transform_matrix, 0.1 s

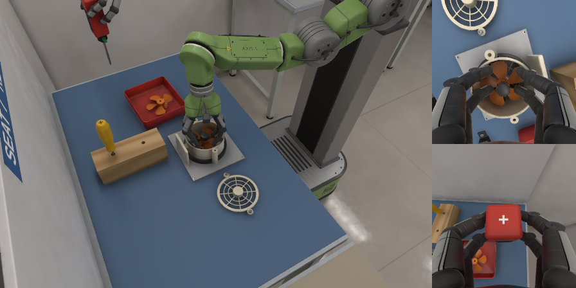R 724 -219 297, 70 6 -71, 8 -100 0, 35, tips 18 -26 146, 18 25 146, -18 25 146, -18 -26 146. L 578 152 67, 7 20 -98, 93 -36 -1, 35, tips 18 25 146, 18 -25 147, -18 -26 147, -18 26 146. Base. Camera 818 650 747, -30 -54 -79, -88 48 1
right matrix: 0.707 0.084 0.702 0.724 0.063 -0.996 0.056 -0.219 0.704 0.004 -0.710 0.297; gripper: 0.035; thumb: 0.018 -0.026 0.146; index: 0.018 0.025 0.146; middle: -0.018 0.025 0.146; ring: -0.018 -0.026 0.146
left matrix: 0.354 0.933 0.070 0.578 0.911 -0.360 0.199 0.152 0.211 -0.006 -0.978 0.067; gripper: 0.035; thumb: 0.018 0.025 0.146; index: 0.018 -0.025 0.147; middle: -0.018 -0.026 0.147; ring: -0.018 0.026 0.146
base: 0.000 0.000 0.000

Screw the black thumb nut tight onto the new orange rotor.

right matrix: 0.707 0.084 0.703 0.724 0.063 -0.996 0.056 -0.218 0.705 0.004 -0.709 0.298; gripper: 0.020; thumb: 0.018 0.004 0.132; index: 0.020 -0.017 0.124; middle: -0.016 -0.016 0.125; ring: -0.016 0.015 0.126
left matrix: 0.020 1.000 0.002 0.572 0.979 -0.020 0.201 0.153 0.201 -0.002 -0.980 0.068; thumb: 0.018 0.026 0.146; ring: -0.018 0.026 0.147
